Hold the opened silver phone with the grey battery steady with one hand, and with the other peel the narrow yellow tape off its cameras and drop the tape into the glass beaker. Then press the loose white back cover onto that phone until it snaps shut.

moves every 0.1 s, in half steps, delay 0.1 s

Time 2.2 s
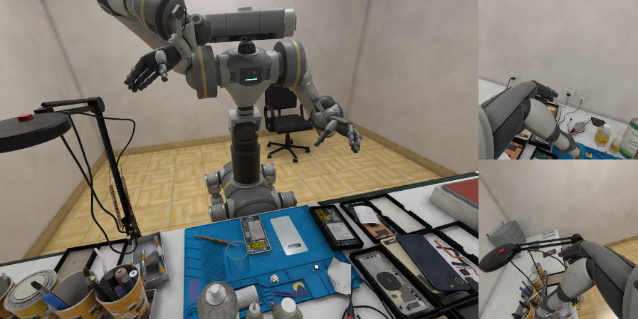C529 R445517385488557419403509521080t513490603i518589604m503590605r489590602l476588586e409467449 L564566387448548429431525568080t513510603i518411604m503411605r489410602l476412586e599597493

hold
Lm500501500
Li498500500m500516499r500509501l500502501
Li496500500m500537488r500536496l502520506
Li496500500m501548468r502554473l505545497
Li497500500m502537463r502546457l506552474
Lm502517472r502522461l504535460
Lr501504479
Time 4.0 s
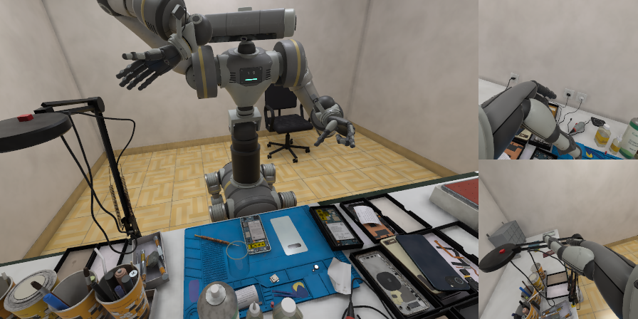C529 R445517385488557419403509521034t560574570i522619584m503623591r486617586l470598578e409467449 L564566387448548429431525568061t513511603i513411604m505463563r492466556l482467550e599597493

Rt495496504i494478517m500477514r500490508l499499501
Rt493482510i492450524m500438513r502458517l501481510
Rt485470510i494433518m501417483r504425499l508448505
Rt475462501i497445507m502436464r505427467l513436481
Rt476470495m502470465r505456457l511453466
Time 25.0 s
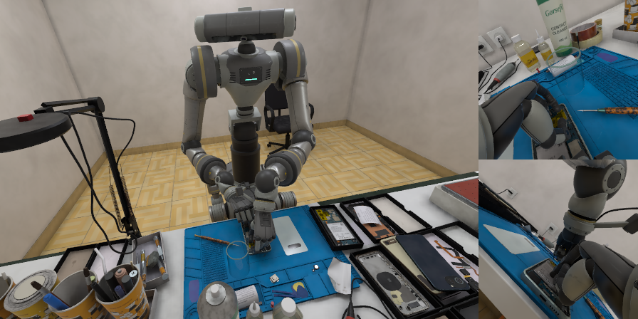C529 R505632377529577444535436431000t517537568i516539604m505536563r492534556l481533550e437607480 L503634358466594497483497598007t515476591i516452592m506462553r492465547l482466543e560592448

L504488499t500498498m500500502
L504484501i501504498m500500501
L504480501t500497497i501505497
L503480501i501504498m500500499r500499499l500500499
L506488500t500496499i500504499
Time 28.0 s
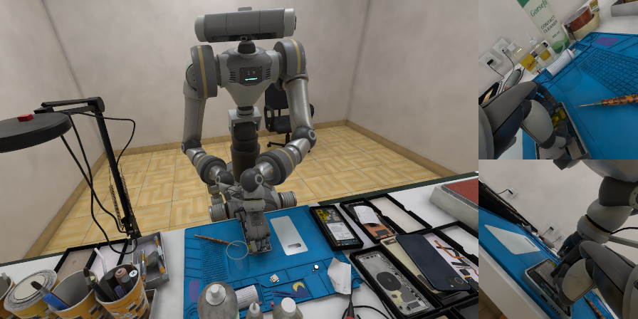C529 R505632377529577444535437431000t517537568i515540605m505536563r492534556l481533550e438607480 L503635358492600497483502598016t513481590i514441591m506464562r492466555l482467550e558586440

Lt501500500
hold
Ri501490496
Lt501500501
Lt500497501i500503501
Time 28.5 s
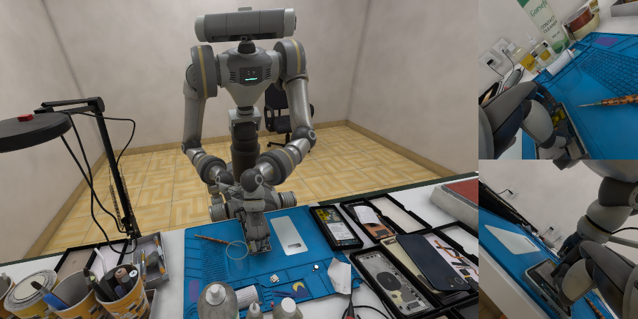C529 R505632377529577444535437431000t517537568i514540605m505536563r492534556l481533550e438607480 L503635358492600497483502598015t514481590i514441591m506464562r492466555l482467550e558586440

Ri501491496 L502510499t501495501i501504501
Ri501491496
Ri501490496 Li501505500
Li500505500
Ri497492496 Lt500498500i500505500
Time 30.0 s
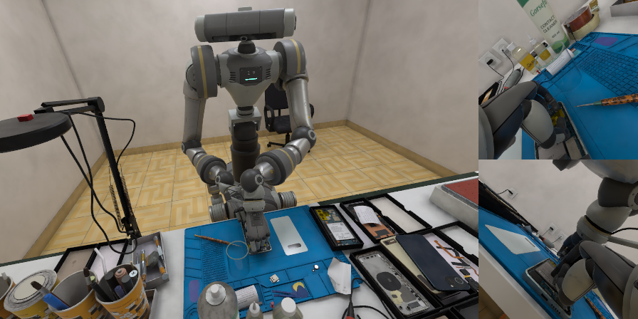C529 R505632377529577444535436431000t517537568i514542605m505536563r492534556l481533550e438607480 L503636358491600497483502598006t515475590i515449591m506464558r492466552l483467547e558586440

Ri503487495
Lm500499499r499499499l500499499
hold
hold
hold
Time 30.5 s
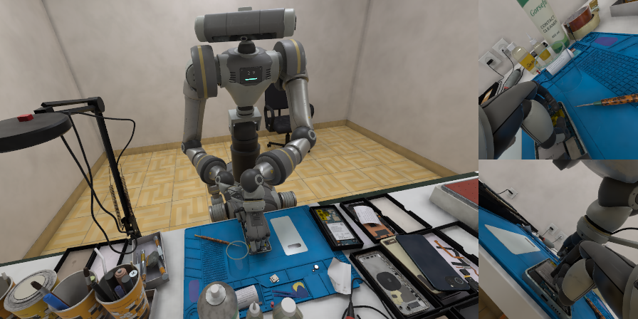C529 R505632377529577444535436431000t517537568i514540605m505536563r492534556l481533550e438607480 L503636358491600497483502598006t515475590i515449591m506463556r491466550l482466546e558586440

L501510497
L501508497
L501506497
Ri502489495 L501504497
L502502499499500503500
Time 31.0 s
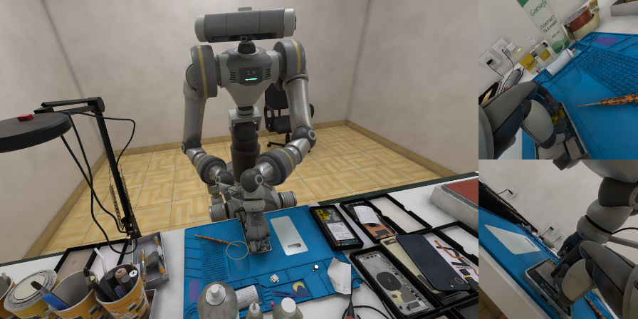C529 R505632377529577444535437431000t517537568i514540605m505536563r492534556l481533550e438607480 L503636358492600497483502598006t515475590i515449591m506463556r491465550l482466545e558586440

L502500499498500507500
L504498499498500511500
Ri501489495 L504496499498500513500
Ri500490496 L504494499498500513500t501496499i501505499
Ri501489495 L506492498497500514500
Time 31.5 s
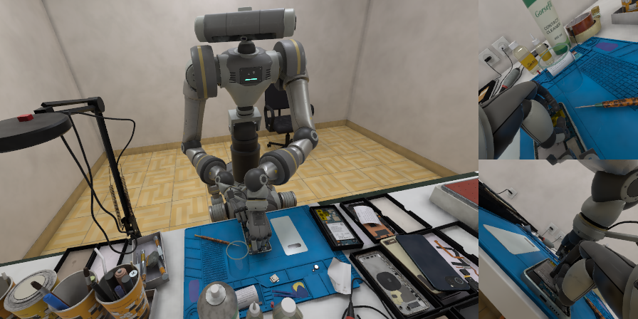C529 R505632377529577444534436431000t517537568i514539604m505536563r492534556l481533550e437607480 L503635359483598495483502598006t515474590i515449591m506463556r491465550l482466545e560588442

Ri502491496 L506492498497500514500i501505498
L506492498498500513500t500497498
L504492499499500509500
L504494499
hold
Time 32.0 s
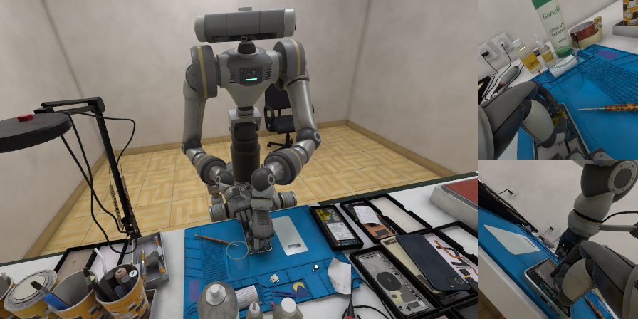C529 R505632377529577444535437431000t517537568i515539604m505536563r492534556l481533550e438607480 L503634358473596494483501598005t515474591i515450593m506463556r491465550l482466545e564589444

hold
L502496499501500502500
Ri501492496 L502494499499500503500
Ri501492496 L500492500499500504500
Ri499492496 L500490500500500506500
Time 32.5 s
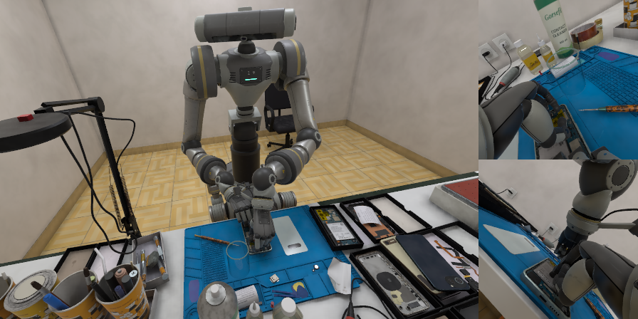C529 R505632376529577444534437431000t517537568i519539604m505536563r492534556l481533550e437607480 L504633358472596493482502598006t515475591i515450592m506463556r491465550l482466545e564589445

Ri495494497 L500488500498502507500
Ri495494496 L500488500498502507500
Ri495495497 L502494499500500506500t500496498i501505498r500499499l500500499
R497524499i498493496 L504498499500500506500t500496499i500504498m500500499r500499498
Ri499495498 L503496497498500507500t500502502i500498502m499500500r501500500l500501500
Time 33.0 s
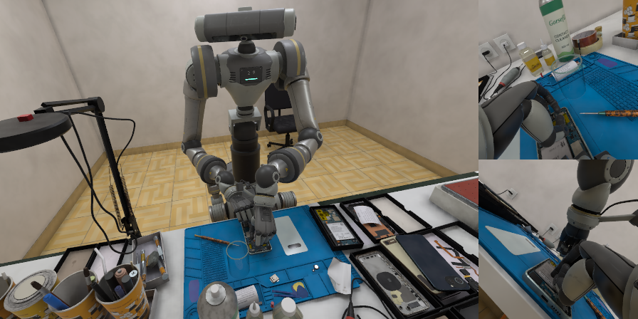C529 R505632377530577444534436431000t517537568i514541604m505536563r492534556l481533550e438607480 L504631359466594492483502598000t515471589i516455590m506463556r491465550l482466545e566590446

Ri500492497 L502498499t500500502i500500502m499501507r500501506l500502505
Ri498496498 L499500498501500502500t500497502i500502502
R497524497i499494497
Ri500493497 Lt500495500i500503500r500500502
Ri501490496 Lt500495500
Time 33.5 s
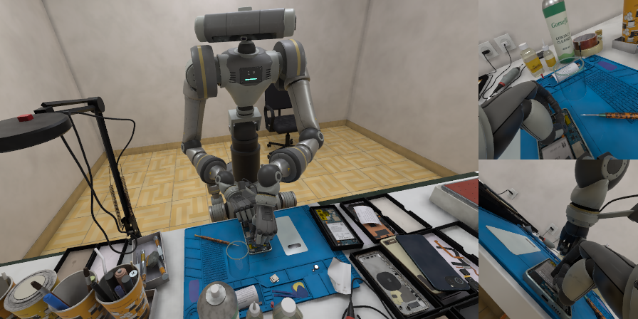C529 R505632377530577444535437431000t517537568i514542605m505536563r492534556l481533550e437607480 L504630359463593492483502598000t515468591i516456592m505464562r491466555l482468550e567590446

Lt500498499i500502499
L499504498501500497500t500496497i501505497m500500498r500500498l501499499
Ri500492497 L499502498500500500500t500498498i501504498m500500497l501499498
L501498497499500503500r500500497
Ri501491497 L504496499500500506500m500500498l500500498
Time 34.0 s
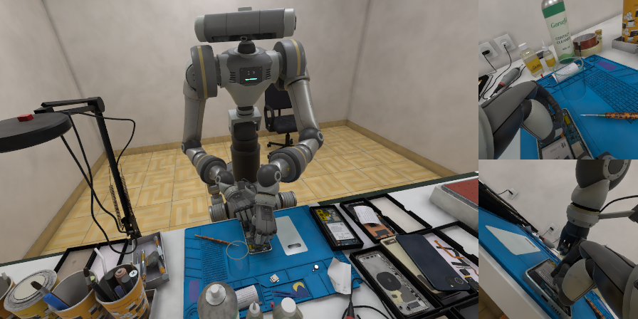C529 R505632377530577444535437431000t517537568i514541605m505536563r492534556l481533550e438607480 L504630359463593492483502598000t515466590i516457592m505464560r492466554l482467548e567590446

Ri502490496 L504492499500500506500m500500498r500500498l500500498
L504490499498500507500r500499498
Ri501491497 L504490499498500507500m500499498
L502494499500500506500
hold
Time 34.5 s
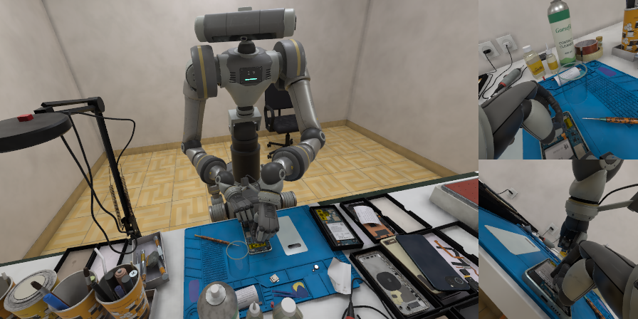C529 R505632377529577444535437431000t517537568i514540604m505536563r492534556l481533550e438607480 L505627359458590491483502598000t514466590i516457592m505463557r492465551l482467546e569591447

Li500502498
L501502497
Lt500498499
L499504498501500497500t500499499i500501499m500500501
L497508497502500495500t500505500i499495500m500500502r500500501l500500501
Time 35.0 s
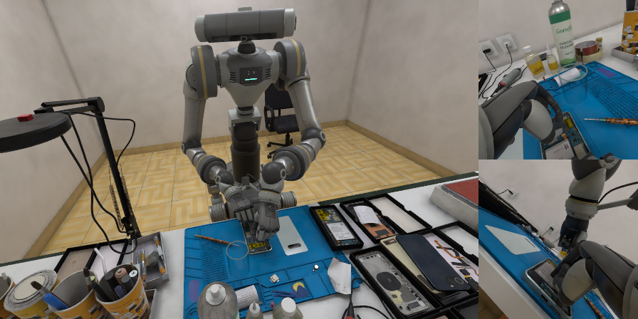C529 R505632377529577444535437431000t517537568i514540605m505536563r492534556l481533550e437607480 L505626359457590491483502598000t514466590i516457591m505463557r492465551l482467546e570591448

L497514497504498492500t500511501i499487501m500499503r500502503
L495522498506498487500t500513500i498485500m500500502r500501504
L495526498507498485500m500500502r500501503l500500501
L494524496505498485500t500505500l500500501
Ri502490496 L497522497503498490500t500501500m500501503r500500501l500500501
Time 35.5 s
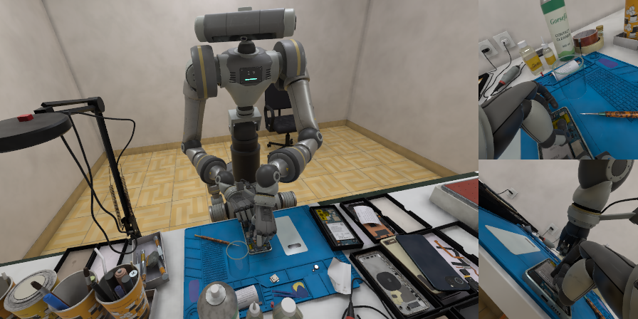C529 R505632377529577444535437431000t517537568i514540605m505536563r492534556l481533550e437607480 L504631359466594494481499598014t514479590i514442591m505463560r492467555l482467548e566590446

L497520499502500495500l500500501
L499520498i500501500l500500501
Ri501491496 L501518497l500500501
L499514498
Ri500492497 L499510498l501500501
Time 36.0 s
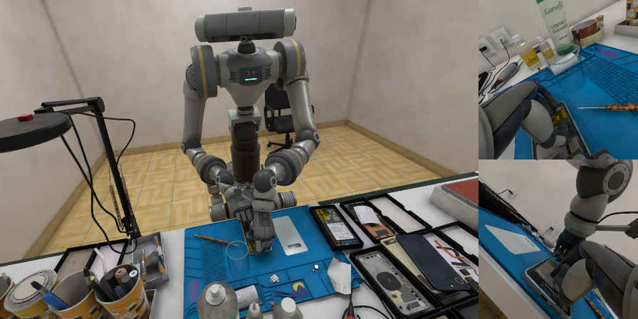C529 R505632377529577444535437431000t517537568i514540604m505536563r492534556l481533550e437607480 L504635359470595495481499598013t514479590i514442591m505464563r492466555l482467549e563590445

Ri501492497
Li500499501
Ri501492497
hold
hold
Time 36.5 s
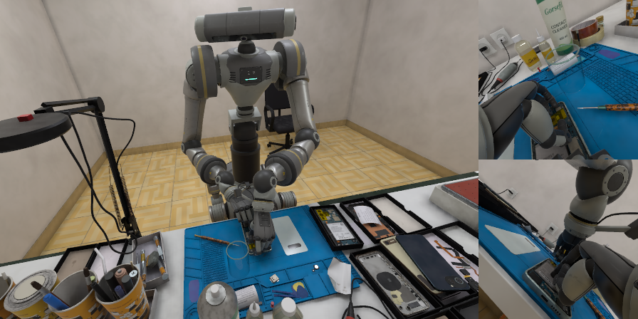C529 R505632377529577444535437431000t517537568i514540604m505536563r492534556l481533550e438607480 L504635359470595495481499598013t514479590i514443591m505464563r492466556l482467550e563590445

Ri501492497 L500510500t500497501i500502501
L500512500t500495501i500504501
L500514500
R497526499i501493497 L500516500i500504500
Lt500498500i501504500
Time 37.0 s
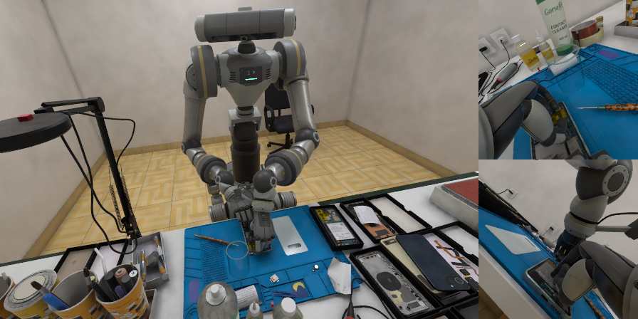C529 R505632377529577444535437431000t517537568i514540605m505536563r492534556l481533550e438607480 L503635359469595495481499598009t515476590i515445591m505464563r492466556l482467550e563590445

Ri500493497 Li501504500
R497524499 Lt499503501i500504501
Lt499501500i499500500m500500499
Lt500497499i500502499m500500498r500500498l500500499
Lt500493498i501504498m500500497l500500498
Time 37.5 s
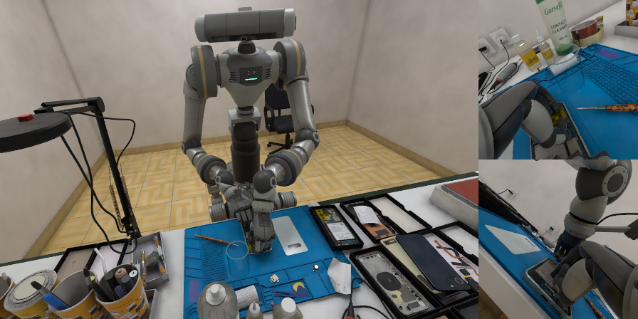C529 R505632377529577444535437431000t517537568i514540604m505536563r492534556l481533550e438607480 L503636358469595495481499598007t515476589i515449591m505464562r492466556l482467550e563590445

Ri500494497 Li501505498m500500497r500500497
Lt500493498i501506498m500500497l500500498
Ri500494497 Li501507498m500500497r500500498l500500498
Ri500495497 Lr500500498
L502510499m500500497r500500498l501499498
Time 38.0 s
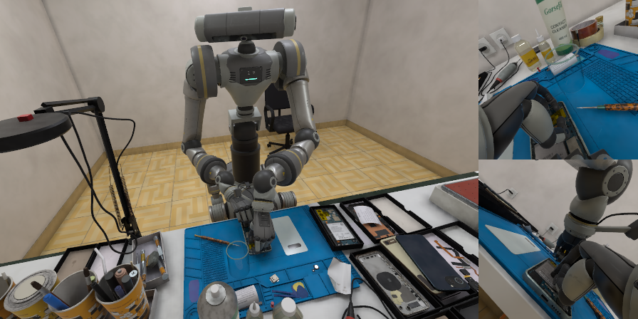C529 R505632377529577444535437431000t517537568i514540604m505536563r492534556l481533550e438607480 L503636359469595495481499598006t515475590i515449591m505464558r492467552l482467547e563590445

Ri499496498
L502508499m500500497r500500498l500499498
hold
Ri499497498 L502506499
L502504499m500499499r500499498l500500498
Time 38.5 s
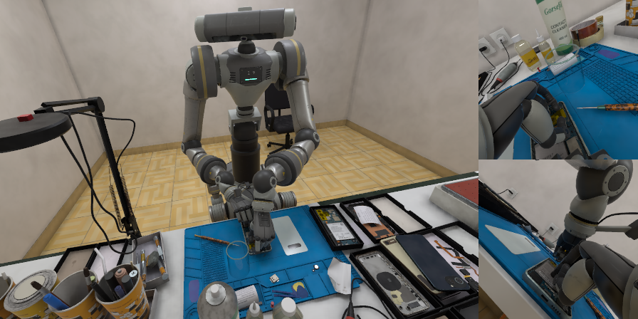C529 R505632377529577444535437431000t517537568i514540604m505536563r492534556l481533550e438607480 L503635359470595495481499598006t515475590i515449591m505464554r492467549l482466544e563590445

Ri498498499
L502502499
Ri498499499 L502498499
L502496499m500499499r499499499l500499500
L502494499501500502500
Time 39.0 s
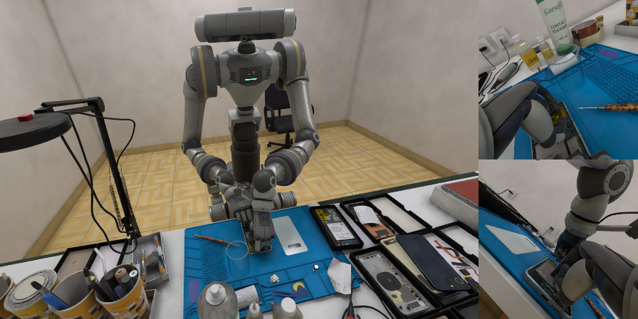C529 R505633377529577444535437431000t517537568i514541605m505536563r492534556l481533550e437607480 L503635359470595495481499598006t515474590i515449592m505463553r492466548l482466543e563590445

Ri497499499 L502494499t500492496i501508496
L502492499499500503500r500499500
Ri497500499 L504490499499500504500t501492496
L504488499499500504500t500496498i501505498m500501501
Ri497500499 L504492499499500504500m500501502r500500501l500501502
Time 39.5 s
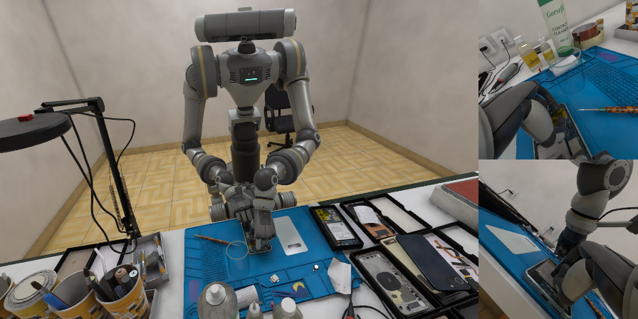C529 R505633377529577444535437431000t517537568i514541605m505536563r492534556l481533550e437607480 L504634359468595495481499598005t515473591i515449592m505462552r491464547l482465543e564590446

Ri497500499
R497526499i497500499 Lt500497498i501504498m500500502r500500501
Ri497501499 Lr500500501
hold
Ll501500500
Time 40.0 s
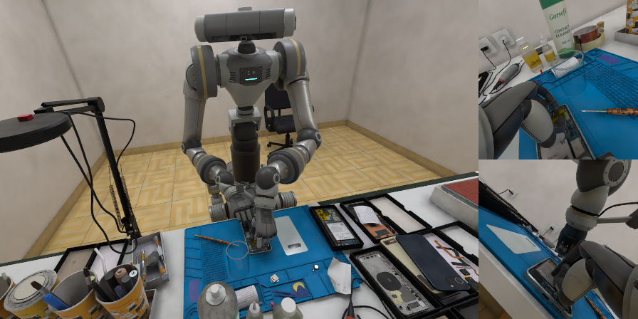C529 R505633377529577444535437431000t517537568i514543605m505536563r492534556l481533550e438607481 L504632359466594495481499598005t515474591i515449592m505463555r492464549l481466544e565590446

hold
L497502497
hold
hold
hold
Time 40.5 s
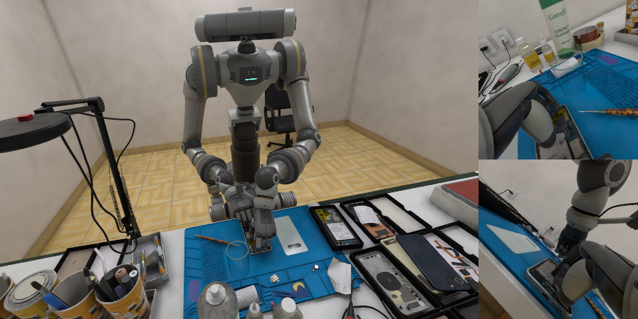C529 R505633377529577444535437431000t517537568i514543605m505536563r492534556l481533550e438607481 L504632359466594495481499598005t515474591i515449592m505463555r492465549l482466544e565590446

L501504497
hold
L502500499
L504492499499500504500
L506480498499500509500
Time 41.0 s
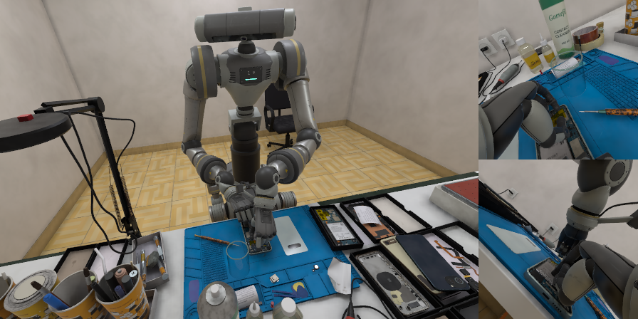C529 R505633377529577444535437431000t517537568i514543605m505536563r492534556l481533550e438607481 L504632359466594495481499598005t515474591i515449592m505463555r492465549l482466544e565590446

L506466498498500511500
L505444496498502511500
L505428492498506513500
L495424481497508516500e518478479
Ri498499499 L482432468497506520500e502474471
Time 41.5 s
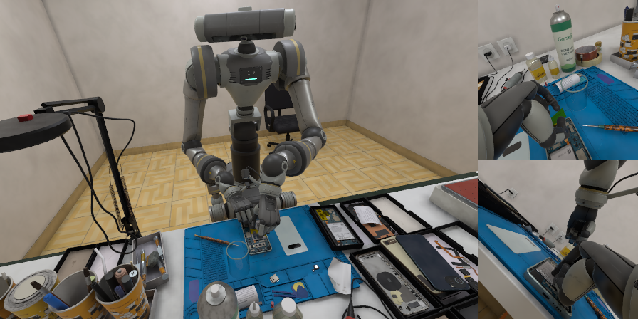C529 R505633377529577444535437431000t517537568i514543605m505536563r492534556l481533550e438607481 L505617358455589494484499599005t515474591i515449592m505463555r492465549l482466544e569589446

L462456454497506520500
L447480443498506518500
L444498440497504516500
Ri498498499 L448510445497504514500t501495498e455462459
L465522464i501505498e479464467
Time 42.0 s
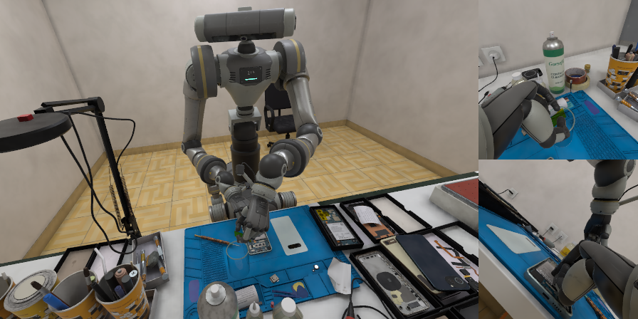C529 R505633377529577444535437431000t517537568i514543605m505536563r492534556l481533550e438607481 L492609345441580494489500599005t515474591i515449592m505463555r492465549l482466544e562582437

L489528481499500503500t501494497m500500499r500500499l500500499e498478482
L498528494t501495498m500500498r500499498e504492492
L501520497t500497499i500503499m500500499r500500499e505494496
Le503496497
L501504497m500500501r500501501l500500501
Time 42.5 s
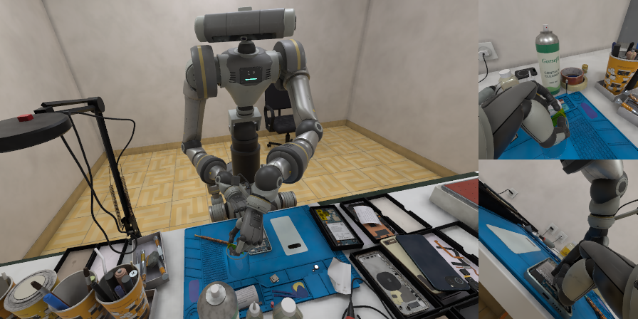C529 R505633377529577444535437431000t517537568i514543605m505536563r492534556l481533550e438607481 L489614342439579494490500599005t515474591i516449592m505463554r492464548l482466544e560577432

Lt501496498
hold
hold
hold
hold
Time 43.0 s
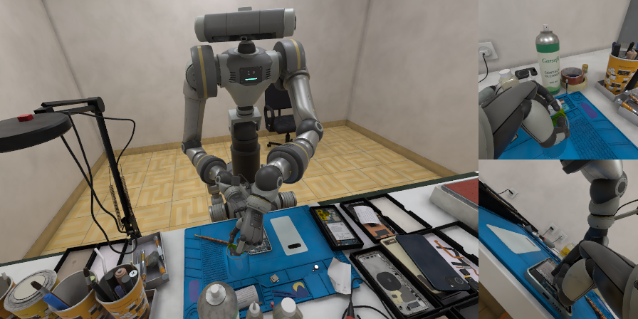C529 R505633377529577444535437431000t517537568i514543605m505536563r492534556l481533550e438607481 L489614342439579493490500599005t515474590i515449592m505462555r492465549l482466544e560576432

Lt500498499i500502499
Lt500499500i500501500
Ri498497499 Lt500501500i500499500
hold
Ri499497498 Lt500502500i500498500
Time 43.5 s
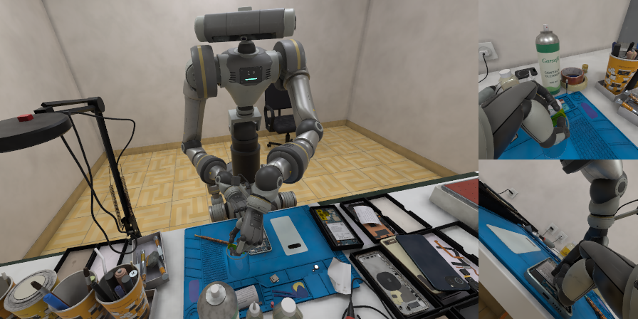C529 R505633377529577444535437431000t517537568i514543605m505536563r492534556l481533550e438607481 L489614342439579493490500599006t515474591i515449592m505462555r492465549l482466544e560576432

Ri499495497 Lt500502500i500498500
Lt500505500i500495500
Ri500495497 Li499492499m500501503r500501502l500500501
Lm500500505r500501504l500500502
Lt499501500i498495499m500501506r500501503l501501504
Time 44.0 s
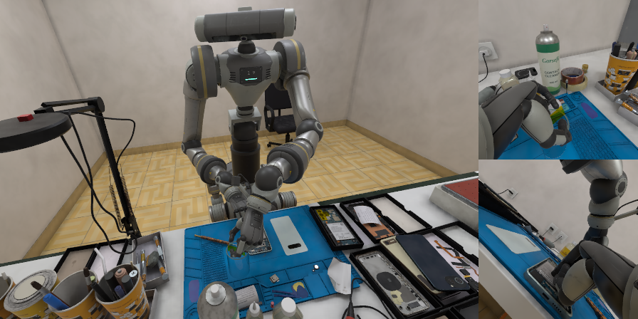C529 R505633377529577444535437431000t517537568i514542605m505536563r492534556l481533550e438607481 L489614342439579493490500599014t515479590i515442592m505463556r492466550l482466545e560576432

Ri499496498 Lm500500505
Ri499496498 Lr500500502
Ri499496498 Ll500501502
Li500501500l500500501
Li500502500r500500502l500500501
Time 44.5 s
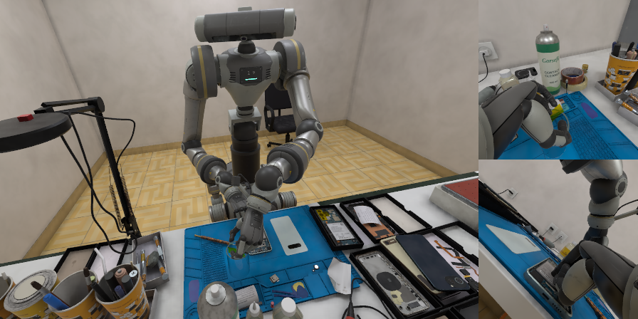C529 R505633377529577444535437431000t517537568i514542605m505536563r492534556l481533550e438607480 L489614342439579494490500599016t514480590i514439591m505463562r492466554l482467549e560576432

Ll500500501
Li500502500
hold
Li500502500
Li500501501
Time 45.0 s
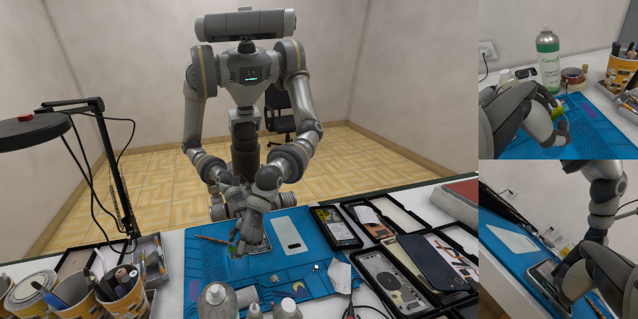C529 R505633377529577444535437431000t517537568i514542605m505536563r492534556l481533550e438607480 L489614342439579494490500599014t514480590i514442591m505463562r492466555l482467550e560576432

Ri499497498
Ri499497498
Ri499497498
Ri499497498
Ri499497498
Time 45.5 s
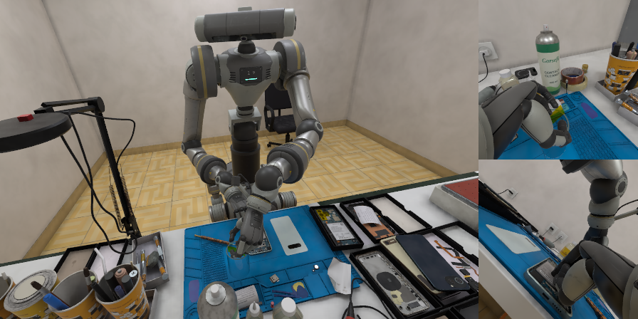C529 R505633377529577444535437431000t517537568i514542605m505536563r492534556l481533550e438607480 L489614342439579494490500599014t514479590i514442592m505463562r492466555l482467550e560576432

Ri499497498
Ri499497498 L499504498501500497500i500500499
Ri499497498 L497504499502500493500
Ri499497498 L495504498503500486500e497482486
L491506499504500477500e491466476
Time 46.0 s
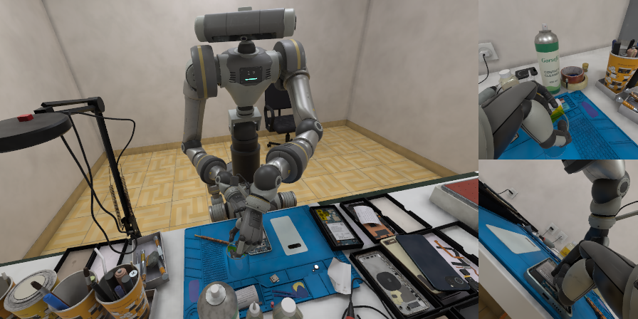C529 R505633377529577444535437431000t517537568i514542605m505536563r492534556l481533550e438607480 L489614342442581494490500599014t514479590i514442591m505463562r492466555l482467550e560576432

Ri499497498 L492508501505500468500e483460472
L490508502507500466500e475458473
L490510502507500468500e471456474
Ri499497498 L492508501505500468500e466456478
L494506500505500473500e466462483
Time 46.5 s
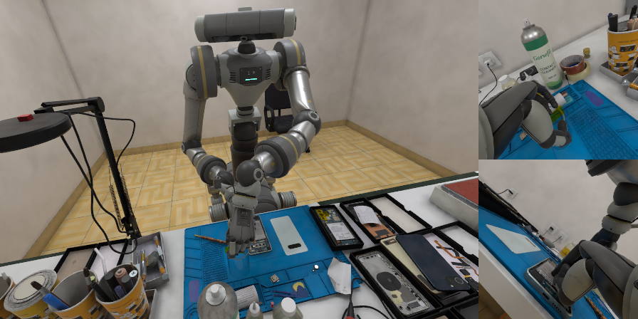C529 R505633377529577444535437431000t517537568i514543605m505536563r492534556l481533550e438607480 L487616343466594498489498599014t514479590i514442591m505463562r492466555l482467550e555566425

L496506499503500480500
L497506499502500489500e485484493
Ri499497498
Ri499497498 Li499500501
hold
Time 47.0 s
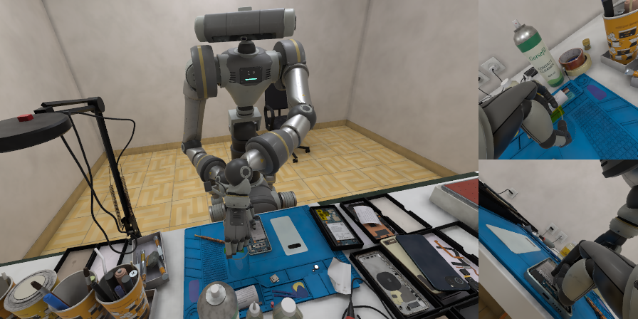C529 R505633377529577444535437431000t517537568i514543605m505536563r492534556l481533550e438607480 L487617344479598500489498599014t514479590i514442591m505463562r492466555l482467550e549559422

hold
hold
hold
Li500500499
hold
